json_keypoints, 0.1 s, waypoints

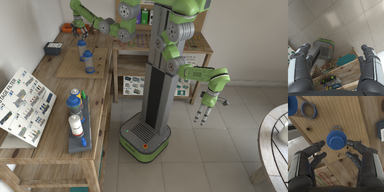R 186 -672 230, 0 0 -100, 35 -94 0, 54, tips 18 -35 146, 18 35 146, -18 35 146, -18 -35 146. L 180 509 222, 0 0 -100, 98 20 0, 126, tips 18 74 147, 18 -74 147, -18 -74 147, -18 74 147. Base. Camera 947 687 965, -57 -46 -68, -68 73 8
{"right": {"points": [185.5, -672.1, 350.2, 172.9, -637.1, 230.3, 198.8, -706.0, 230.1], "thumb": [18.3, -35.0, 146.3], "index": [18.4, 34.6, 145.9], "middle": [-18.4, 34.8, 146.4], "ring": [-18.4, -35.0, 146.2]}, "left": {"points": [179.5, 509.1, 342.4, 251.2, 523.1, 222.4, 107.9, 494.6, 222.4], "thumb": [18.4, 74.0, 146.6], "index": [18.4, -74.1, 146.5], "middle": [-18.4, -74.1, 146.5], "ring": [-18.4, 74.1, 146.5]}, "base": [0.0, 0.0, 0.000]}

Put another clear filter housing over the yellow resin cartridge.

{"right": {"points": [187.0, -672.6, 333.3, 174.3, -637.3, 213.4, 200.4, -706.6, 213.1], "thumb": [18.3, -34.8, 146.3], "index": [18.4, 34.9, 145.9], "middle": [-18.4, 34.4, 146.4], "ring": [-18.4, -34.9, 146.3]}, "left": {"points": [179.9, 509.0, 342.4, 251.1, 522.7, 222.1, 107.7, 494.9, 222.7]}, "base": [-0.5, -0.2, 0.001]}
